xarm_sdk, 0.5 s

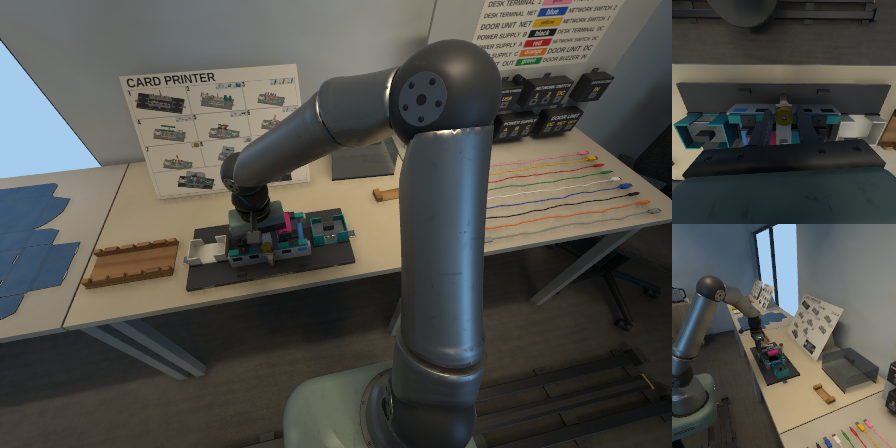R 430 220 109, 0 0 -100, -9 100 0, 33. Base. Head -11 50. Camera 8 134 671, 62 -13 -77, -20 -98 0
arm.set_servo_cartesian([429.9, 219.7, 109.3, 179.9, -0.2, -174.7])
arm.set_gripper_position(255)
base.move(0.0, 0.0, 0.0)
head.move(-11.5, 50.4)

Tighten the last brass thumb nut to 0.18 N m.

arm.set_servo_cartesian([430.1, 219.9, 109.7, 179.9, -0.1, -169.9])
arm.set_gripper_position(0)
